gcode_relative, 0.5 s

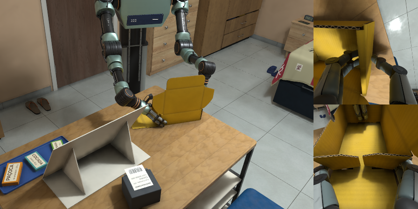R 628 -88 22, 2 79 -61, 100 -2 1, 126, tips 0 -92 135, 12 76 144, -12 73 146. L 627 122 29, 15 -27 -95, 10 96 -26, 22, tips 0 21 144, 12 -20 146, -12 -17 146. Base. Camera 1807 -626 955, -76 34 -56, 36 93 7

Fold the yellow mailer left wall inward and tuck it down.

T1 G91 G1 X0.1 Y0.3 Z-0.1
T2 G91 G1 X0.9 Y6.0 Z-2.6 A-1.2 B0.0 C-0.3 S0.0
T2 M100 (thumb) 0.0 -15.7 -8.1
T2 M100 (index) 0.0 13.9 -4.9
T2 M100 (middle) 0.0 13.6 -6.0
